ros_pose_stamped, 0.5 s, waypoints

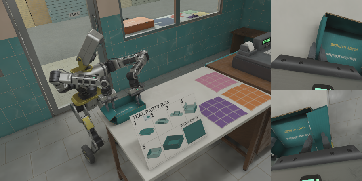R 451 -65 937, 0 1 -100, -14 -99 -1, 31. L 483 161 877, 33 -4 -94, -14 -99 -1, 9. Base. Camera 1429 -540 1732, -69 49 -54, 63 77 -10
right_pose: {position: {x: 0.4511, y: -0.0649, z: 0.9369}, orientation: {x: -0.998, y: 0.069, z: -0.002, w: 0.005}}
right_gripper: {position: 0.0307}
left_pose: {position: {x: 0.4826, y: 0.1611, z: 0.8766}, orientation: {x: 0.983, y: -0.068, z: 0.169, w: 0.008}}
left_gripper: {position: 0.0093}
base: {forward: 0.0000, left: 0.0000, turn_left: 0.000}

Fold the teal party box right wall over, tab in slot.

right_pose: {position: {x: 0.4513, y: -0.0649, z: 0.9371}, orientation: {x: -0.998, y: 0.069, z: -0.002, w: 0.005}}
left_pose: {position: {x: 0.4821, y: 0.1613, z: 0.8730}, orientation: {x: 0.950, y: -0.067, z: 0.305, w: 0.005}}
left_gripper: {position: 0.0087}
